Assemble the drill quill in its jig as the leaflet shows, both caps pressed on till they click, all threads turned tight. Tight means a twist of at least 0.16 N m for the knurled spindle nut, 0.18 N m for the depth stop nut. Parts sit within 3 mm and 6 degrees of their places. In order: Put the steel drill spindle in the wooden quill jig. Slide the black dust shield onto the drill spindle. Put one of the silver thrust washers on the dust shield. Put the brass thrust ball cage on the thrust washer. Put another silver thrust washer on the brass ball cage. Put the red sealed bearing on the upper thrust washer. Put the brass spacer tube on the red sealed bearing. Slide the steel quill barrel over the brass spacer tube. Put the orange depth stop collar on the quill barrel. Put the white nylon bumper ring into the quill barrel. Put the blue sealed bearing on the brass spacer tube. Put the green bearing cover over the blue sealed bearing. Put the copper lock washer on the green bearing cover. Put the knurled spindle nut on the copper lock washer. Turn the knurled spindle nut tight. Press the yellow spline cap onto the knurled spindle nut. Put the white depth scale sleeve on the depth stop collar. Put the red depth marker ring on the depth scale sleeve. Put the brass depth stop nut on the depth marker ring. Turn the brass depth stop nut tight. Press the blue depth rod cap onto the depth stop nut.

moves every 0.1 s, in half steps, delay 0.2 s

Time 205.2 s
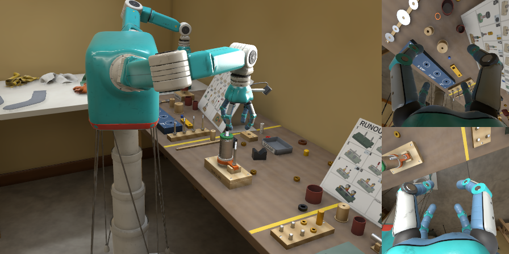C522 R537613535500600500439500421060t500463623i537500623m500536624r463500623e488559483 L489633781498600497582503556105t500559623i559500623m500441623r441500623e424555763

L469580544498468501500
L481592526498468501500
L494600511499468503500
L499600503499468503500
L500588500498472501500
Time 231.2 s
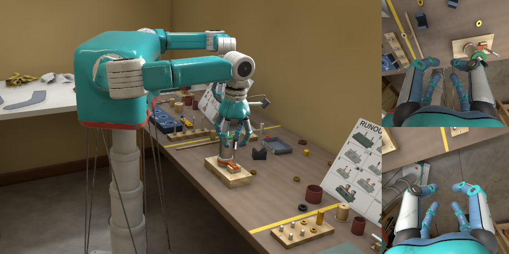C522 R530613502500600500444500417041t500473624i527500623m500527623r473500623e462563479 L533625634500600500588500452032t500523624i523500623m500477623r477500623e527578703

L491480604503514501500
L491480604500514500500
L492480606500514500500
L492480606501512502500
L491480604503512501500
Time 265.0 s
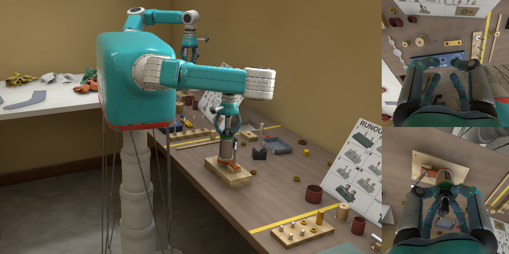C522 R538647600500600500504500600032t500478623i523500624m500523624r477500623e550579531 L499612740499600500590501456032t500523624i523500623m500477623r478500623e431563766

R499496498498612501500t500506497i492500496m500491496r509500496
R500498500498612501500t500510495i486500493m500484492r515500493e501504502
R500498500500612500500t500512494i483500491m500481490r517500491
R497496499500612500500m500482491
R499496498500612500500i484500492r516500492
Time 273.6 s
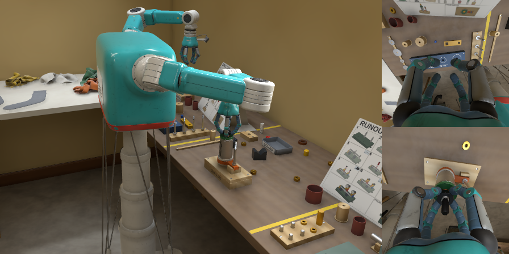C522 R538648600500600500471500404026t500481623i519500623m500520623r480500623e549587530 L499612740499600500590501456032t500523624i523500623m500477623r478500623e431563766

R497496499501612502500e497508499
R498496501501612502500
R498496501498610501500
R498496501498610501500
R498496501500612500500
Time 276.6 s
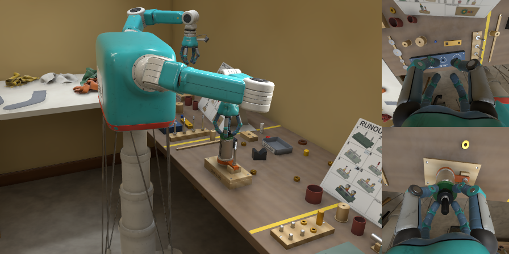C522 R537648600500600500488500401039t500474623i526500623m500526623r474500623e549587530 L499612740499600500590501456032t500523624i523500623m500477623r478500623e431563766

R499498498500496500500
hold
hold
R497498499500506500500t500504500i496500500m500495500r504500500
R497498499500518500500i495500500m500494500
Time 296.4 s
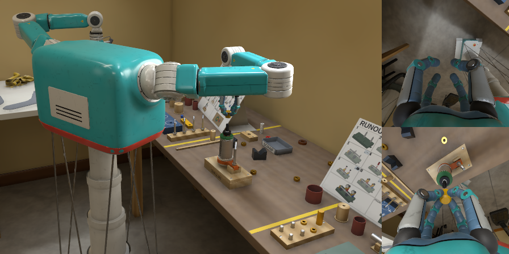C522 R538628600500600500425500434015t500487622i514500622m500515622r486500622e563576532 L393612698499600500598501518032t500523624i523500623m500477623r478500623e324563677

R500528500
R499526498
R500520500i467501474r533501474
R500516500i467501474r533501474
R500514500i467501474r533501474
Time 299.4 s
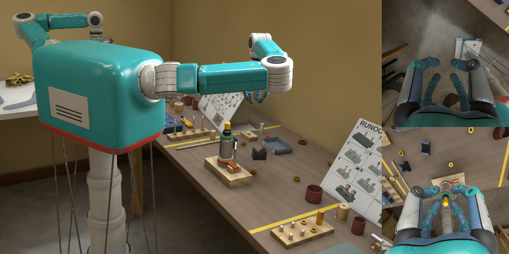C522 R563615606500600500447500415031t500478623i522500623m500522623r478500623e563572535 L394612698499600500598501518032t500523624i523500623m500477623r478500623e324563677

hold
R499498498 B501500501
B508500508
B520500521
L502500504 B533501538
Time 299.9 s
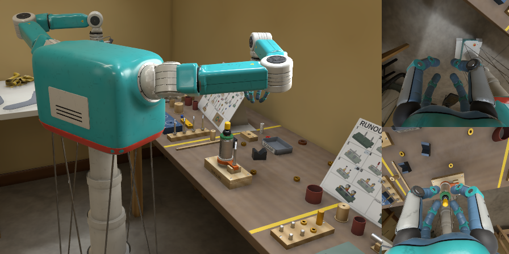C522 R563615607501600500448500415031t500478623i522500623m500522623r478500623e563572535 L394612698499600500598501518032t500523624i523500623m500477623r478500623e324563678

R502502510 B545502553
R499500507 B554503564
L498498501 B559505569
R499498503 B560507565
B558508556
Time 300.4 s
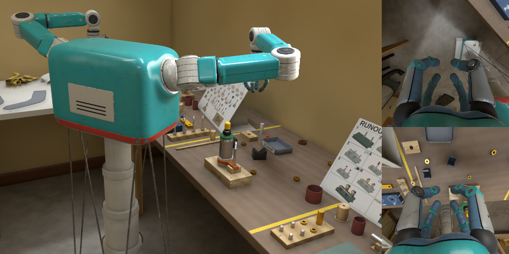C522 R568615640501600500459500409031t500478623i522500623m500522623r478500623e577572570 L388612709499600500595501531032t500523624i523500623m500477623r478500623e322563680

B551508542
B541509523
R500496491 L500496496 B527511504
R501494487 L501494493 B513512490
L500494489
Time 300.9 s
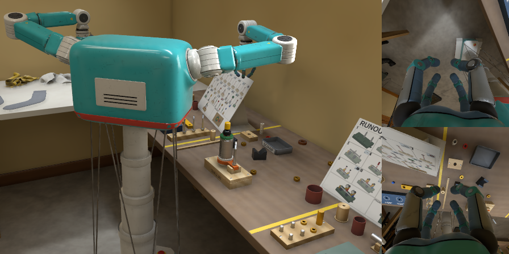C522 R563616700501600499483500401031t500478623i522500623m500522623r478500623e589572631 L371612721499600499584501554032t500523624i523500623m500477623r478500623e315563675

hold
hold
hold
hold
hold
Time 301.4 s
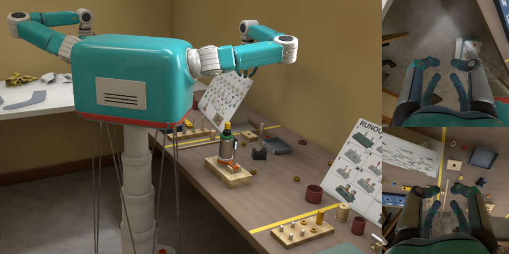C522 R565615698501600500481500402031t500478623i522500623m500522623r478500623e590572631 L374612724499600500586501551032t500523624i523500623m500477623r478500623e316563680

hold
hold
hold
R519500503500496500500t500501500m500499500r501500500 B500500500
R541500508503492501500t500504499i496500499m500495499r504500499
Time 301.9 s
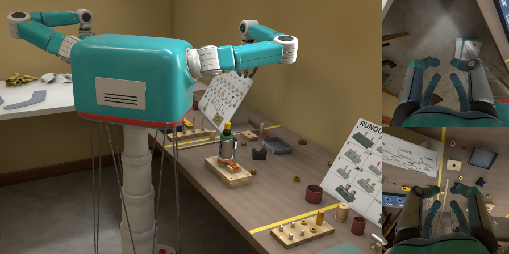C522 R565615698501600500480500402031t500478623i522500623m500522623r478500623e590572631 L374612724499600500586501551032t500523624i523500623m500477623r478500623e317563681

R566504515503486503500t500501500i500500501m500499500r501500500
R585508519503482503500
R596516524504478505500i501500501r499500501
R594530524504478505500
R564560516504478505500
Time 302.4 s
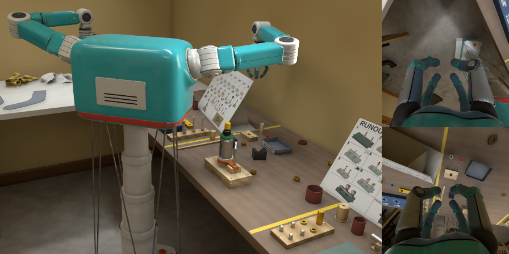C522 R581617701498600502492502400028t500479623i522500623m500521623r479500622e591573630 L375612724499600500586501551032t500523624i523500623m500477623r478500623e317563681

R531588506503478503500
R509604500503484501500
R502604499503492501500
R499606498
R499604498
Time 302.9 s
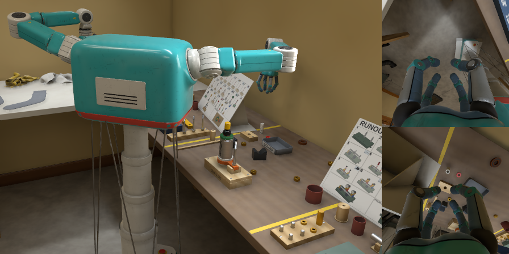C522 R593638704494600503509504401029t500479623i522500623m500521623r478500623e591581631 L375612724499600500586501551032t500523624i523500623m500477623r478500623e317563681

R497596497
R499582498
R499564498
R499546498
R499528498
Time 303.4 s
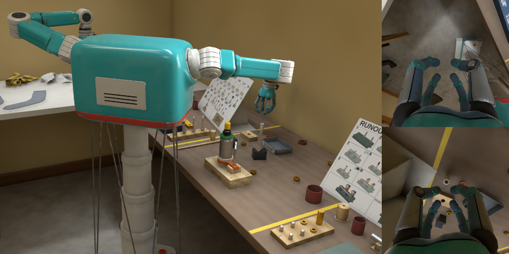C522 R593663704494600504510504401029t500479623i522500623m500521623r478500623e589594632 L375612724499600500586501551032t500523624i523500623m500477623r478500623e317563681

R499512498
R499502498
hold
hold
R501510502
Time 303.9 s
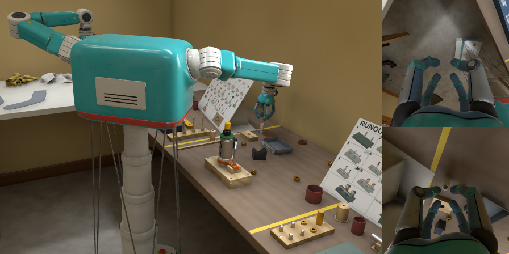C522 R593669704494600504510504401029t500479623i522500623m500521623r478500623e588597633 L375612724499600500586501551032t500523624i523500623m500477623r478500623e317563681

R502524504
R501536502
R501538502
R500534500
R500524500
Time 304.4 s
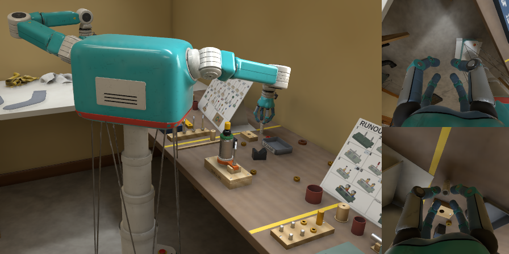C522 R593675705494600504510504401029t500479623i522500623m500521623r478500623e587600634 L375612724499600500586501551032t500523624i523500623m500477623r478500623e317563681

R499512498
R499502498
hold
hold
Rt500505500i494500500m500496500r505500500
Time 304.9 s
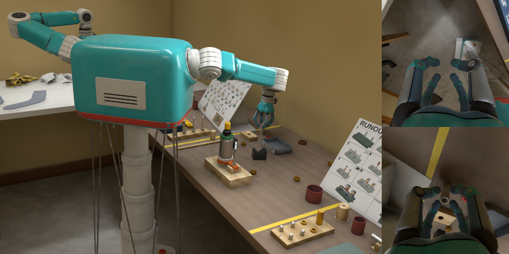C522 R593680705494600504510504401029t500479623i522500623m500521623r478500623e585603636 L375612724499600500586501551032t500523624i523500623m500477623r478500623e317563681

hold
Rt500505500i494500500m500496500r505500500
Rt500505500i494500499m500496500r506500500
Rt500505500i494500499m500496500r505500500
Rt500505500i494500500m500496500r506500500
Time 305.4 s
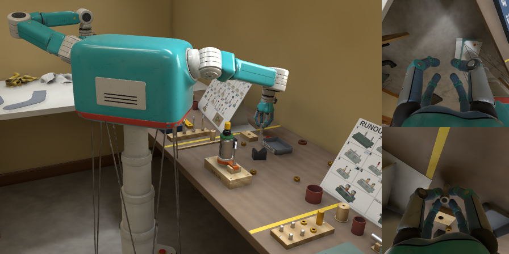C522 R593680705494600504510504401020t500484623i516500624m500517623r483500623e585603636 L375612724499600500586501551032t500523624i523500623m500477623r478500623e317563681

Rt500500499i499500500m500495500r501500499
Rt500505497i493500496m500493497r509500496
Rt500510494i485500491m500486492r516500491
Rt500514492i480500487m500481488r521500487
Rm500482489
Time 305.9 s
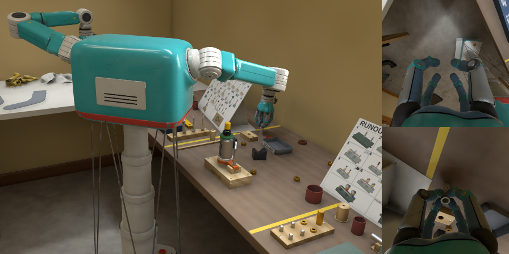C522 R593680705494600504510504401014t500487623i513500623m500514623r486500624e586603636 L375612724499600500586501551032t500523624i523500623m500477623r478500623e317563681

Rt500513493i481500489r520500488
R499488498m500483490
R499470498
R500446500
R500424500
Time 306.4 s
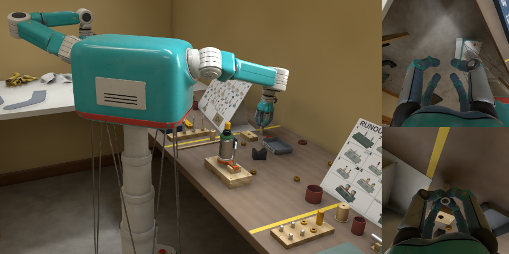C522 R593679705494600504510504401012t500488622i512500623m500513623r487500623e586603636 L375612724499600500586501551032t500523624i523500623m500477623r478500623e317563681

R500406500
R499398498
R499394498
R502394499
R502394499
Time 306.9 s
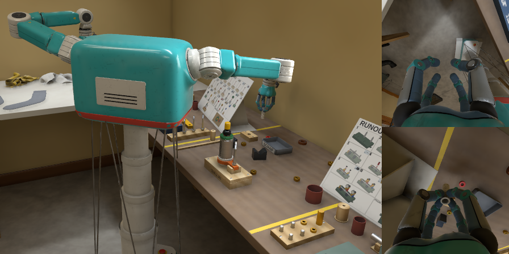C522 R593657705494600504510505401012t500488622i512500623m500513623r487500623e589593632 L375612724499600500586501551032t500523624i523500623m500477623r478500623e317563681

R499394498
R499392498499498498500
R499392498499496498500
R492396497500496500500
R480400494500496500500
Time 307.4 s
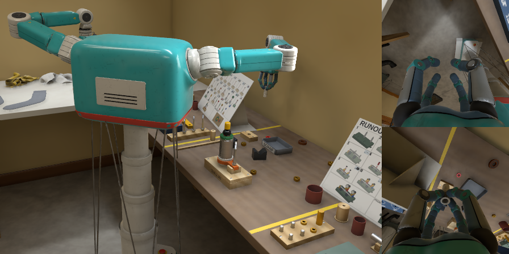C522 R593629705495600504511504401012t500488622i512500623m500513623r487500623e591580631 L375612724499600500586501551032t500523624i523500623m500477623r478500623e317563681

R459416485500494500500
R431440478500494500500
R421464474498496501500
R425480474498496501500
R438490479
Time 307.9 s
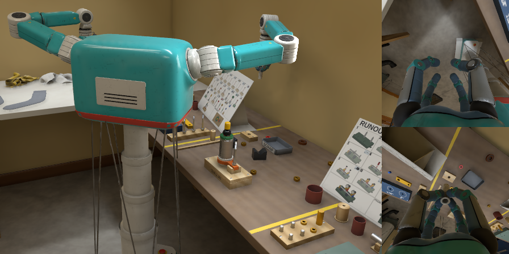C522 R582608702495600504515505401012t500488622i512500623m500513623r487500623e591571630 L375612724499600500586501551032t500523624i523500623m500477623r478500623e317563681

R454494485501498502500i481499488m500482489r519499489
R472496491501498502500
hold
hold
hold
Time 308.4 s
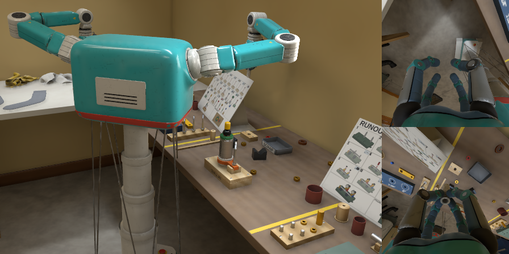C522 R569606698494600504518505402012t500488622i512500623m500513622r487500623e591570629 L375612724499600500586501551032t500523624i523500623m500477623r478500623e317563681

Ri481499489r519499489
B500500499
Ri481499489r519499489 B497500493
Ri481499489r519499489 B491500481
R499496494i481499489r519499489 B484500467
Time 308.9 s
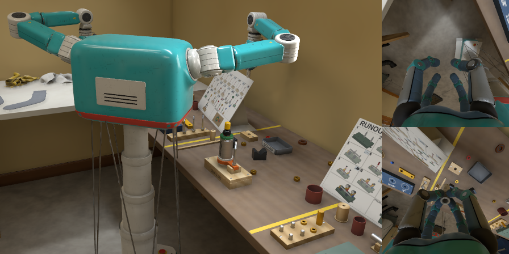C522 R569606698494600503517505402012t500488622i512500623m500513622r487500623e591570629 L375612724499600500586501551032t500523624i523500623m500477623r478500623e317563681

R500494489i481499489r519499489 B478500455
Ri481499489r519499489 L500496496 B473498444
Ri481498489r519498489 B469497433
R500498500i481498488r519498489 B466497419
R500498496i481498488r519498489 L502498499 B465497409
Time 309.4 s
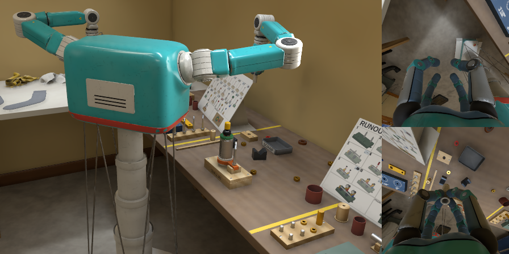C522 R574606672494600504505505400012t500488622i512500623m500513622r487500623e587570604 L384612723499600500592501540032t500523624i523500623m500477623r478500623e320563687

R500496496i481498488r519498489 B464496403
Ri481498489r519498489 B464495400
R500498500i481498489r519498489 B466493401
Ri481498489r519498489 B469492406
Ri481498489r519498489 L500498500 B472490415
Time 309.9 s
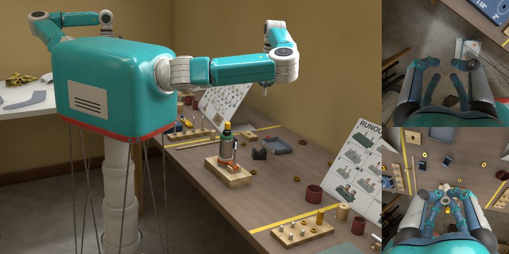C522 R575606624495600506481505402012t500488622i512500623m500513622r487500623e573570556 L403612718499600500598501517032t500523624i523500623m500477623r478500623e332564698

Ri481498489r519498489 B477489426
Ri481498489r519498489 B483487440
Ri481498488r519498489 L501498502 B489486457
R502500504i481498488r519498489
R500498504i481498489r519498489 L498498501
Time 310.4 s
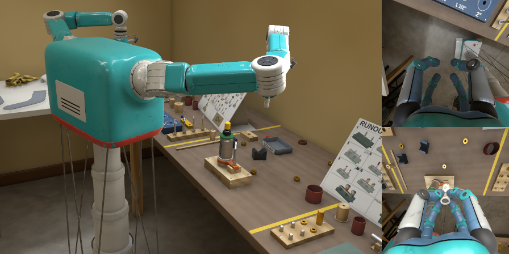C522 R572606590497600506464505407012t500488622i512500623m500513622r487500623e555570522 L419612714499600500600501499032t500523624i523500623m500477623r478500623e346564707

R498498505t500512494i481498489r519498489 L496498500
Ri481498489r519498489
Ri481498488r519498489
R501496497i481498488r519498489
Ri481498488r519498489
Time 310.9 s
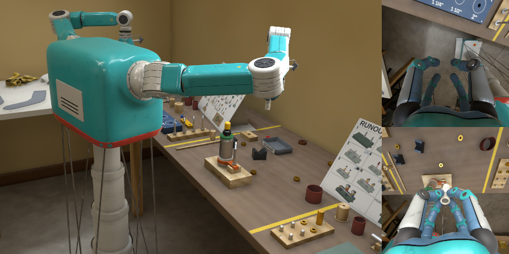C522 R572606586497600506461505408012t500488623i512500623m500513622r487500623e552570517 L423612715499600500600501496032t500523624i523500623m500477623r478500623e351563710

Ri481498489r519498489
Ri481498489r519497489
Ri481497489r519497489 B500500500
R488504499i481497488r519497489
R477514502500498500500i481497488r519497489
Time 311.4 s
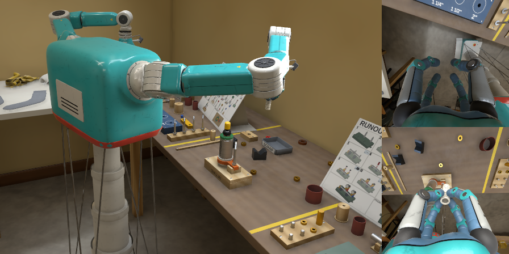C522 R572606586497600506461505408012t500488623i512500623m500513622r487500623e552570517 L423612715499600500600501496032t500523624i523500623m500477623r478500623e351563710

R448522497500496500500t500513493i481497488r519497489
R426530491500496500500i481497489r519497489
R418544492500496500500i481497489r519497489
R415552496500494500500i481497489r519497489
R425556498500494500500i481497488r519497489
